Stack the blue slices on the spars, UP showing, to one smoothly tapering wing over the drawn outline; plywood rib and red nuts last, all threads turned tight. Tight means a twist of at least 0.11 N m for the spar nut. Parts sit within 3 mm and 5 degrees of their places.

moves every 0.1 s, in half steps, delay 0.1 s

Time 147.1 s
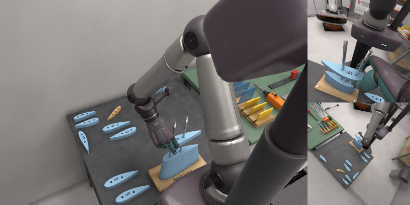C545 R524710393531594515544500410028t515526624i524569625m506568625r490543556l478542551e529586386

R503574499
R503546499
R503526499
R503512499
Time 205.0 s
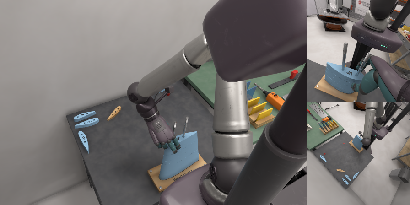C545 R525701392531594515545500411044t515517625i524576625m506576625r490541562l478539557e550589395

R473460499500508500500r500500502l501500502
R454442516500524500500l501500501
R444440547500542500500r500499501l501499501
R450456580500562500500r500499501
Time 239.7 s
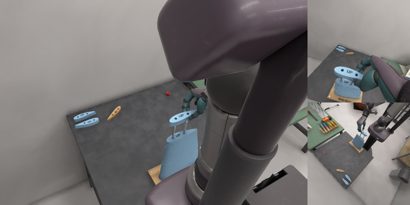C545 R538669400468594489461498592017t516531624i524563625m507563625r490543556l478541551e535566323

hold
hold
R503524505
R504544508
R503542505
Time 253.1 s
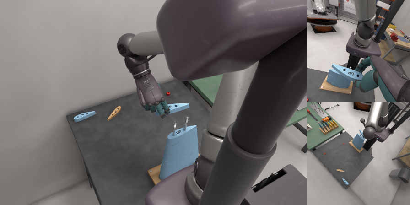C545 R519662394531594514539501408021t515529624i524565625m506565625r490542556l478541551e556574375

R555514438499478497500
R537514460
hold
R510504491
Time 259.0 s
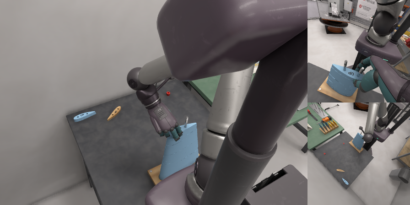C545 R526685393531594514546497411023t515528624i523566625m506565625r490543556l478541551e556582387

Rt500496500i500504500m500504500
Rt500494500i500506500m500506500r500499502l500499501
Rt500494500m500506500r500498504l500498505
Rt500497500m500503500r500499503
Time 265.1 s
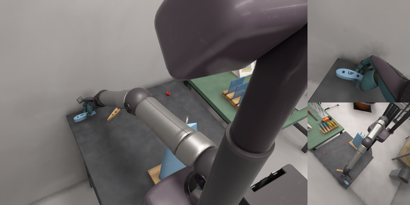C545 R422760479469594487461500592020t515528624i524563626m506562625r490540566l478539560e494660404

Rt502522493i498489496m499493496l501500497
Rt502522493i498488496m499491496r500500497
R503484499i498487496m499490496r500500497l501500497
R503462499r500500497
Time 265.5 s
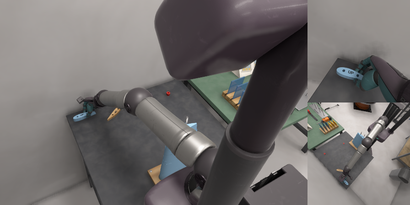C545 R422760479469594487461500592015t515532624i523562625m506561624r490540563l479539557e494660404

R510436495r500500497l500500498
R523418487499500502500r500500497l500500498
R538400475
R554380463m500492497r500501497l500501498
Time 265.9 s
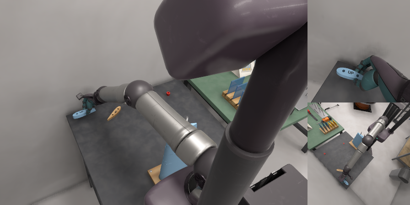C545 R424750478469594487461500592015t515532624i524562625m506561624r490540560l479539554e497644406

R564366454
R572360448500500500500
R577360446r500501499l500501498
R582364445
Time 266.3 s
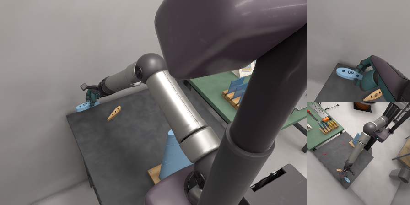C545 R434728471468594488462499592015t515532624i524562625m506561625r490541557l479540552e508616405

R587368443
R594374441t503521492r499501499
R601380439
R605386438
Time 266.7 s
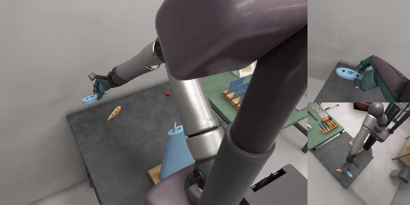C545 R448706461468594488462499593015t515532624i524562626m506561625r490542556l478541551e523594396

R611392438
R616398438498500499500
R623406436
R626414433
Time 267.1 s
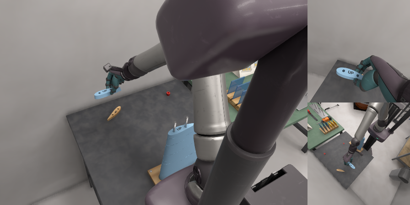C545 R469686450468594488462499593015t515532624i524562626m506561625r490542556l478541551e540578382

R631424430e592440390
R634430427
R636438423
R635446419
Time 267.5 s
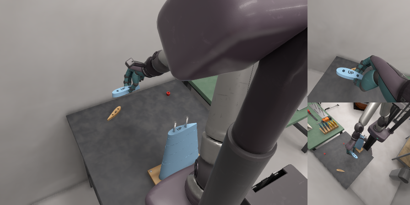C545 R491674438468594488462499593015t515532624i524562626m506561625r490542556l478541551e555569362

R636454415
R636460411
R632466407t504520493i498487495r500501499l500501500
R629470404
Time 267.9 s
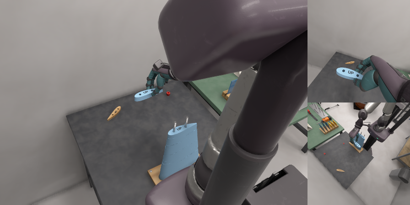C545 R511668425468594488462500593015t515532624i524562626m506561625r490542556l478541551e550564337

R622478408
R608484416
R589492431
R568498447
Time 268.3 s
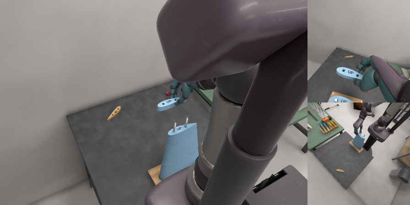C545 R530665410468594488462499593015t515532624i524562625m506561625r490543556l478542551e534566325

R548502465
R527502482
hold
hold
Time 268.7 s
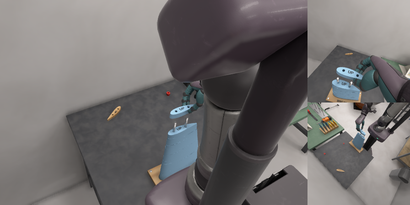C545 R538665404468594487462500593015t515532624i524562625m506561625r490543556l478542551e533566325

hold
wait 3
R501500503
hold
hold
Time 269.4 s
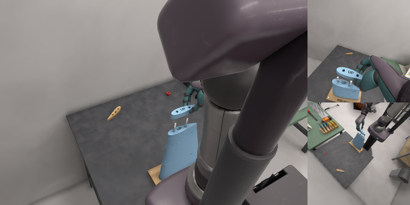C545 R538665404468594487462500593015t515532624i524562625m506561625r490543556l478542551e533566325

hold
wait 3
R497502484500498500500
R493504470500494500500
R492506468
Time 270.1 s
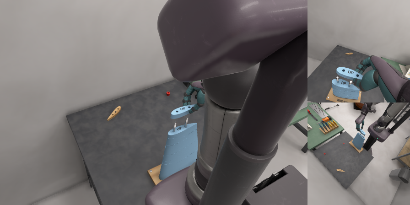C545 R537665403468594487461500592015t515532624i524562625m506561625r490543556l478542551e532566324

R495508477500496500500
R499508489
R501510496500498500500
R501510498
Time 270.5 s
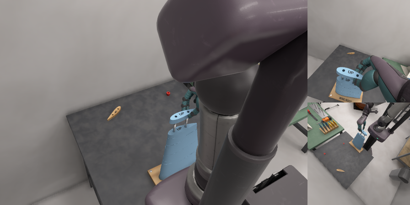C545 R537667400469594486459500591015t515532624i524562625m506561625r490543556l478542551e531566323

R501510498
R500510500
R502510501
R502508501
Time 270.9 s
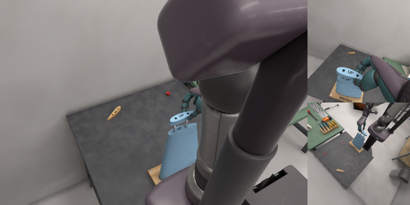C545 R536668399469594486459500591015t515532624i524562625m506561625r490543556l478542551e532566324

hold
hold
hold
R503524505
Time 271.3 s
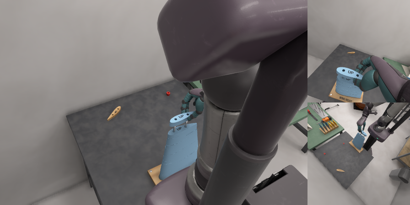C545 R537669400469594486459500591015t515532624i524562625m506561625r490543556l478542551e533566325

R504544508
R503542505
R502520501
R500504494
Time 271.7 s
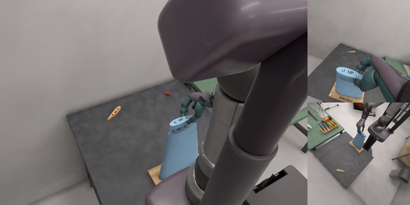C545 R537674400468594486459500591015t516531624i524561625m506560624r490543556l478542551e539565329

R496502488
R496502494
R495500503
R503500503
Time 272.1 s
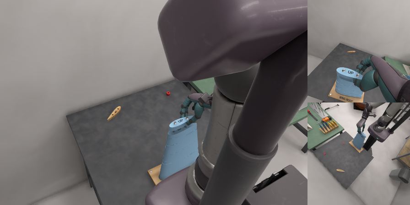C545 R536675400469594486459500591015t515531624i524561625m506560624r490543556l478542551e538565328

R511502498
R508504496
R500508500
hold
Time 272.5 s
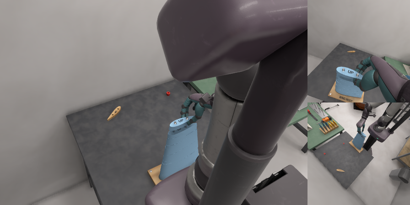C545 R537675400469594486459500591015t516532624i524562625m506561624r490543556l478542551e539565329

hold
Rt501521493i498486495
hold
hold
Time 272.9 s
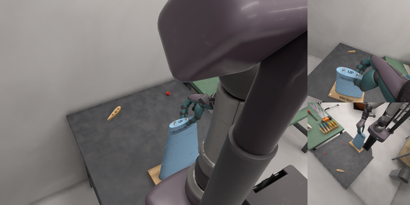C545 R537676400469594486459500591015t515531624i524561625m506561624r490543556l478542551e540565329

R500508500t502522492i498489496
R500522500
R501530498
R501528498
